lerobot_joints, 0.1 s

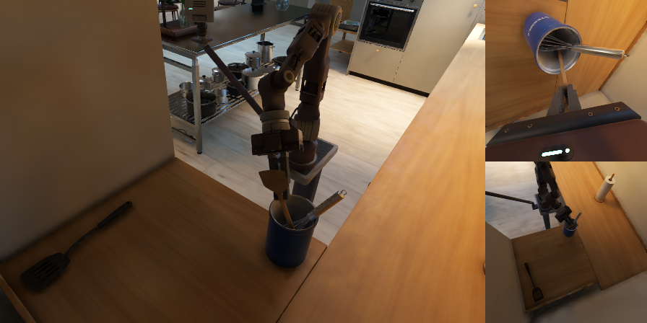R joints -28 -1 -21 117 44 38 -38, 467 125 239, 46 50 -73, -37 86 35, 10. Camera 931 341 730, -64 -46 -62, -61 79 5
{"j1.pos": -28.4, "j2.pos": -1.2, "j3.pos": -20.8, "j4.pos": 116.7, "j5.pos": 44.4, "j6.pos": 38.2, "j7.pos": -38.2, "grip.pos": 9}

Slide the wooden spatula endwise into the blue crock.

{"j1.pos": -26.3, "j2.pos": 3.0, "j3.pos": -22.6, "j4.pos": 116.6, "j5.pos": 50.4, "j6.pos": 40.9, "j7.pos": -45.5, "grip.pos": 0}
